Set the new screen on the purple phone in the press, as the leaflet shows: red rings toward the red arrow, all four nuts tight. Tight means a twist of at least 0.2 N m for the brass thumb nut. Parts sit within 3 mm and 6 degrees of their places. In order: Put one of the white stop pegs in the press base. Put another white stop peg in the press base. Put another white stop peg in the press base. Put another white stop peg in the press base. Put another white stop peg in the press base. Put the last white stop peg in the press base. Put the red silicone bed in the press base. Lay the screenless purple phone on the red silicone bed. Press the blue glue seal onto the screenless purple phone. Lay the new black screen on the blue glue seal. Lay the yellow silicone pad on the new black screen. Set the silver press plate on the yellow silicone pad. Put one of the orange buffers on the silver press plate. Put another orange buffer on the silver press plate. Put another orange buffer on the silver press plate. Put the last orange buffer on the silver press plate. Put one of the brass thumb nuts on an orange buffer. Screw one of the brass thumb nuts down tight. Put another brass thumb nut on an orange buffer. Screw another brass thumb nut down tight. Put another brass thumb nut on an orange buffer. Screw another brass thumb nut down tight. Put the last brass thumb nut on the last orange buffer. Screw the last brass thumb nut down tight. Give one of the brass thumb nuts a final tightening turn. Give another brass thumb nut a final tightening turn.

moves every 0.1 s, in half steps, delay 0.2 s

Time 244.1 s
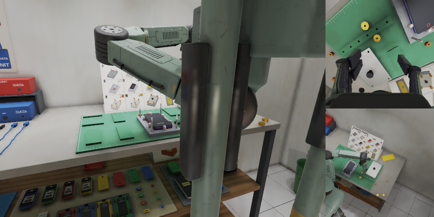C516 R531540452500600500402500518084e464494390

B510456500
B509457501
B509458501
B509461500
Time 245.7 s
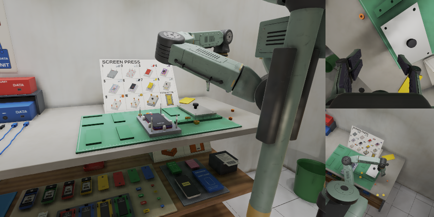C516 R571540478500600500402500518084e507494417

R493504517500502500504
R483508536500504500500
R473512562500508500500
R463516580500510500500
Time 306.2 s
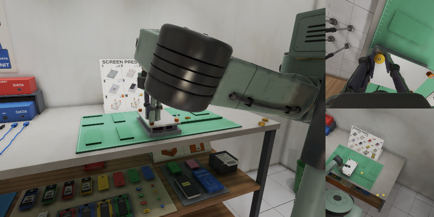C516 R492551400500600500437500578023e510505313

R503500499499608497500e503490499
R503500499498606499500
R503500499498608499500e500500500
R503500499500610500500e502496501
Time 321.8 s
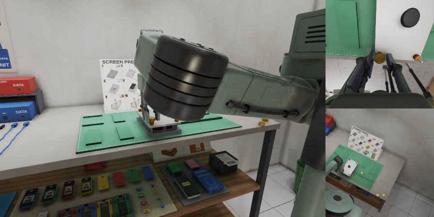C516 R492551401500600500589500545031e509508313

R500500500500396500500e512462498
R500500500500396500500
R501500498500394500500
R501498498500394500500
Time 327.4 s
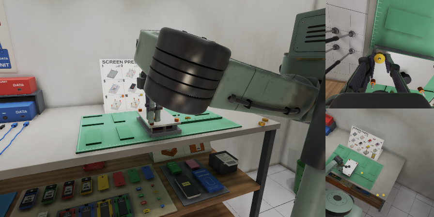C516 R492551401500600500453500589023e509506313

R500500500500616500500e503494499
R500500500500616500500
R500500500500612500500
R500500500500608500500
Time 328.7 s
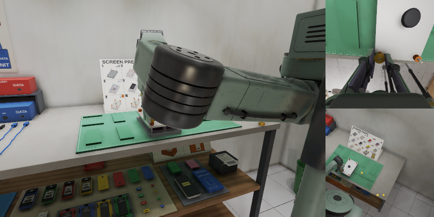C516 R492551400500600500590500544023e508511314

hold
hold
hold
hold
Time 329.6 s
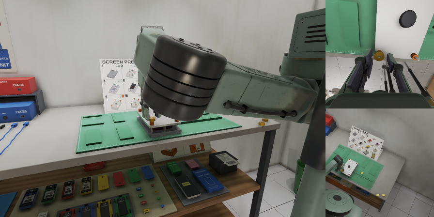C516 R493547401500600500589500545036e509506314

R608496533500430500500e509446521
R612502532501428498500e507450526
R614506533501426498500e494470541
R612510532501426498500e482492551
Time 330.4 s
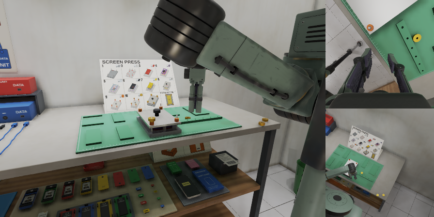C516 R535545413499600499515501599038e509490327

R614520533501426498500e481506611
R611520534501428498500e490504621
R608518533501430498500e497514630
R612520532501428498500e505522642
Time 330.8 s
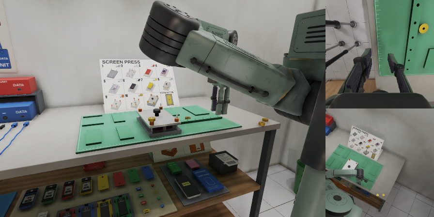C516 R558549420499600499463500593038e504491348

R609520533503428499500e522510638
R611520534503426499500e536510640
R609518533501426498500e546516637
R608518531501428498500e559504625
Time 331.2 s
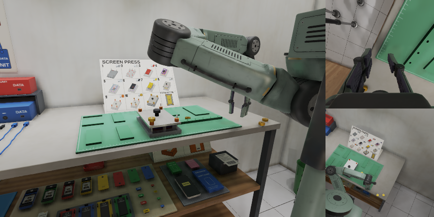C516 R581553426500600499422500563038e506492376

R604518531501432498500e566504613
R583514525503446499500e559502584
R557510519501462498500
R529504509501480498500
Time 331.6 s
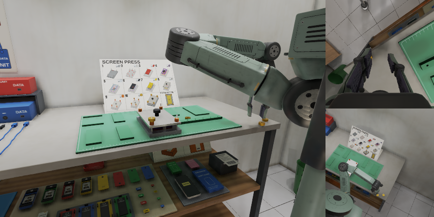C516 R603557433500600499401500516038e518493403

hold
hold
hold
hold
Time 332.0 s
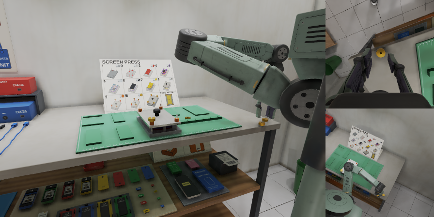C516 R611558435500600500400500498038e524492410

R497518501
R497536503
R497542503
R497536501
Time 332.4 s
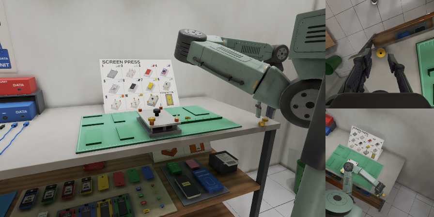C516 R611560435501600500400501498038e524493410

R498520499
R500506500
hold
R499500502500500500478
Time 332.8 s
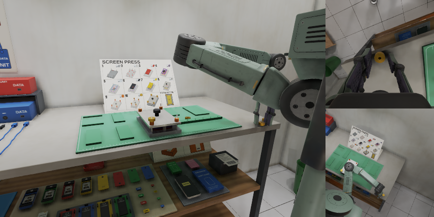C516 R610567435501600500400501498038e523496411

hold
hold
hold
hold
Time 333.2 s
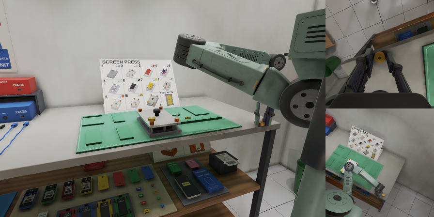C516 R610567436501600500400501498028e523496411

hold
hold
R500500500500500500490
hold
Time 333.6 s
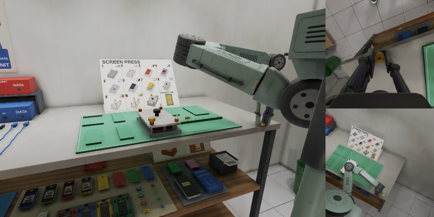C516 R610567436501600500400501498024e523496411

hold
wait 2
R489482500500492500500
R471466503500480500500
R437462507500456500500e460486439
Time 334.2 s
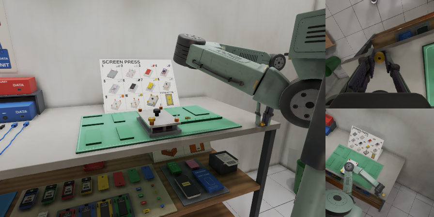C516 R610567436501600500400501498024e523496411

R407470510500436500500e440516424
R392474512500424500500e438522412
R384474514499420502500e448506405
R388476511499422502500
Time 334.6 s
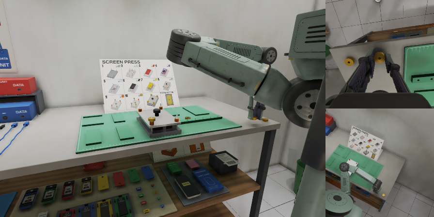C516 R599560437501600500405501470024e515495400

R387474513499420502500
R389476513499420502500
R387474513499420502500
R390474511499422502500e484508438
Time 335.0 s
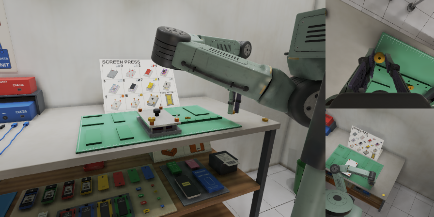C516 R575555440501600500436501423024e506495380

R389474513499422502500e485520451
R386476514499422502500e493504454
R389476513499422502500e502482458
R389474513501420503500e506476464
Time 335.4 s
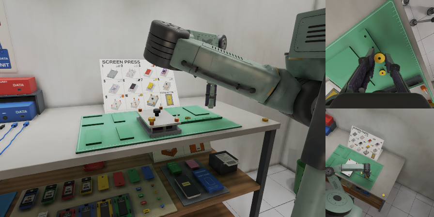C516 R551549442501600500489500401024e503495366

R389476513501422503500
R387474513500422500500
R390474511500422500500
R389474513499422502500
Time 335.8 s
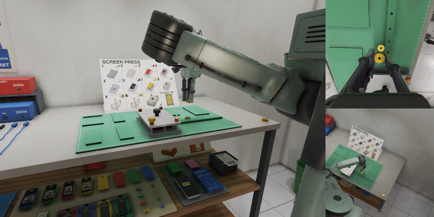C516 R528544445500600500546500411024e504491358

R400480513501430503500
R429498510501450503500
R462514504501472503500
R486516503
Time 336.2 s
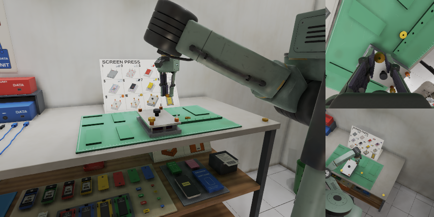C516 R505539448501600500586499448024e506487358

R497508501499498502500
hold
R502500501500500500500
R500502500
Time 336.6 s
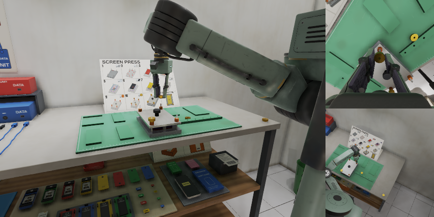C516 R500541448500600500591501460024e506487358

R500516500
R502532501
R502534501
R500528500
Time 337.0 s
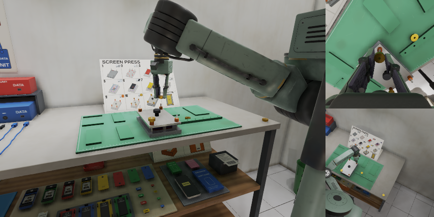C516 R500542448500600500592501460024e505487358

R500524500
R500520500e494516500
R500512500
hold
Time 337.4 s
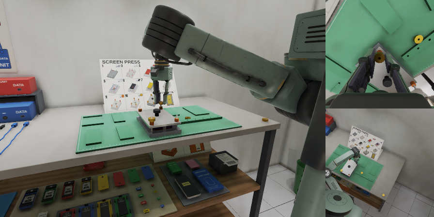C516 R500549448500600500592500460024e504490358

hold
R502502501500544500500
R502502501500588500500
R502502501500608500500
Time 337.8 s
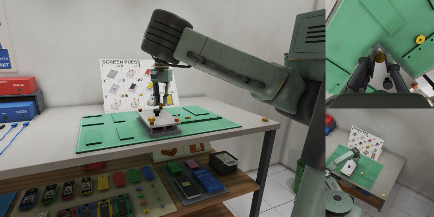C516 R500550448500600500592501460023e504492358

R502502501500606500500
R502502501500610500500
R502502501501610498500
R502502501501610498500
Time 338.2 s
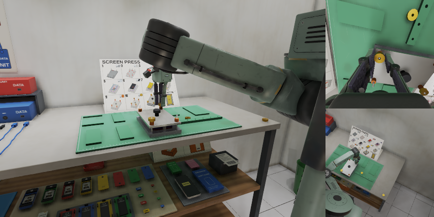C516 R500550448499600500545501411023e502496358

R502500501500610500500
R502500501500608500500
R504502502498608499500e493528506
R504502500498610499500
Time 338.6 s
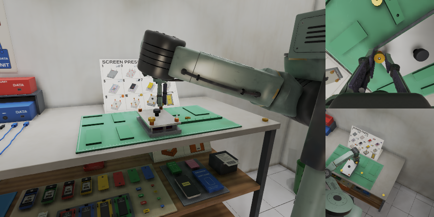C516 R500550448500600501469500405023e501501358

R504500500500610500500
R504500500501610498500e500498500
R503500499499612497500
R503500499498610499500
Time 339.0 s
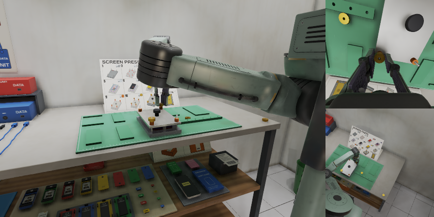C516 R499550448500600500411500453023e499506359

R504500500498608499500e498510504
R504500500498608499500e503486497
R503500499498608499500
R503500499498608499500
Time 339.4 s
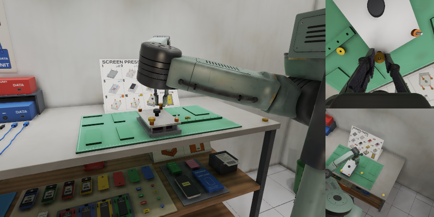C516 R499550449500600500405500531023e499506360

R503500497498612499500
R503500497498610499500e501496498
R503500497498610499500e503482497
R503500497498610499500
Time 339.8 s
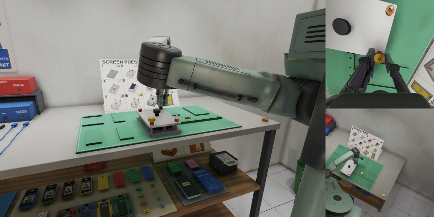C516 R500550449500600500453500589023e499506360

R503500499498612499500
R501500498498610499500e499508502
R501500498498610499500e503486497
R501500498500610500500
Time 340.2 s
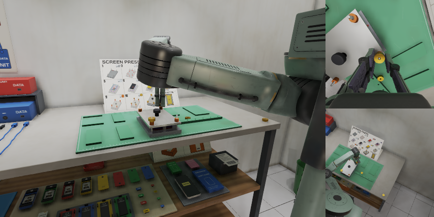C516 R500550449500600500530500596023e499506360

R501500498500606500500
R501500498500584500500
R501502498499556502514
R501502498499528502508
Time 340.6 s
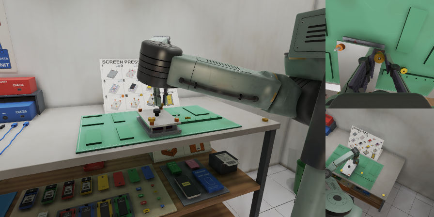C516 R500550449500600501588500547023e499506359

R500500500
hold
R500500500498492499500
R500500500500456500500
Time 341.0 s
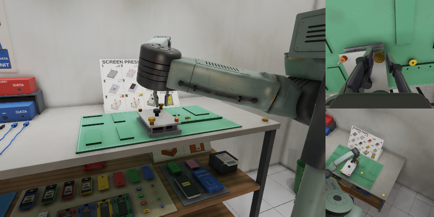C516 R500551448499600500597501523031e499507359

R500500500500416500500
R500500500500394500500
R500500500501390498500
R500500500500390500500
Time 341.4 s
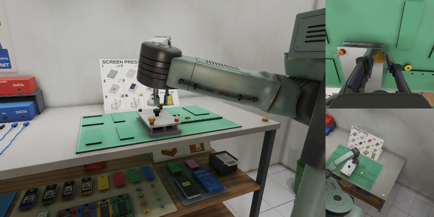C516 R500551448499600500586501550031e499506360

R500498500500392500500e508472497
R500500500500390500500
R500500500500392500500
R500500500500392500500
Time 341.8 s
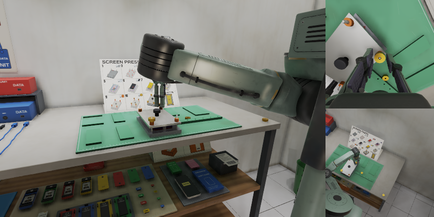C516 R500551448500600499524501597031e500501359

R500500500500392500500
R500500500500390500500
R500500500500390500500
R500498500502392501500e499500497
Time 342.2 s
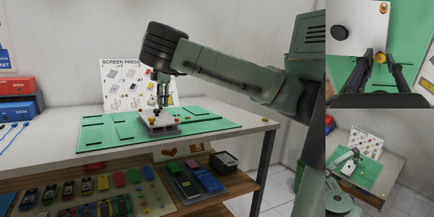C516 R500551448500600499449501586031e502496359

R500500500500390500500
R500500500500392500500e503494499
R500500500499390502500e500502500
R500500500500392500500
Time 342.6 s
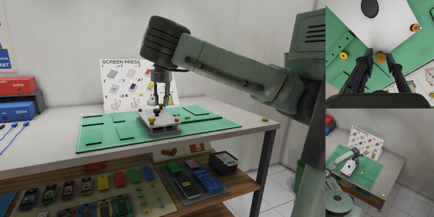C516 R500551448501600500403501525031e503494358

R500500500500394500500e498502499
R498500499500390500500e498504499
R500500500500392500500
R500500500500390500500e498506499
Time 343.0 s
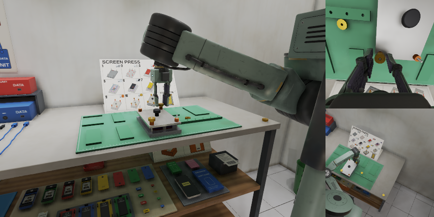C516 R500551448500600500415500448031e503493358

R500498500500390500500
R500502500500392500500e503494499
R500500500500394500500e498504499
R500500500500392500500e498506499
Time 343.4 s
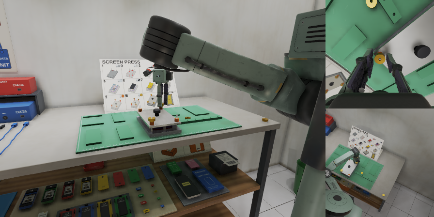C516 R500551448500600500477500403031e503494358

R500500500500390500500e500498500
R500500500500390500500e499502502
R500500500500396500500e500500500
R500502500500418500500
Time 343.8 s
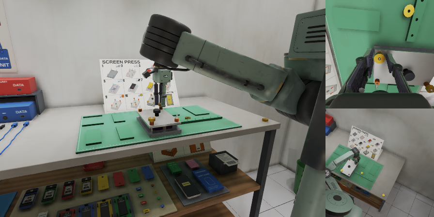C516 R500551448500600500552500415031e503493358

R500500500500446500500
R500498500500470500500
hold
R500500500
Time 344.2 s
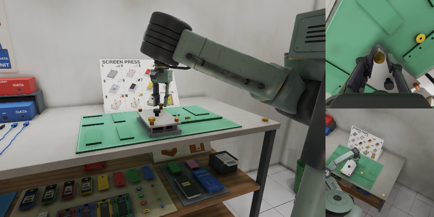C516 R500551448500600500591500459031e503492358

R500500500500502500481
R500500500
hold
hold
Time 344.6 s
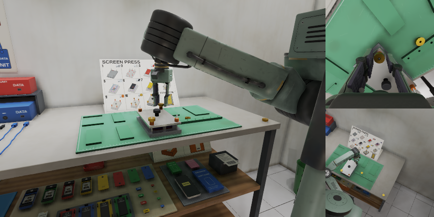C516 R500551448500600500593500463031e503492358

hold
hold
hold
hold
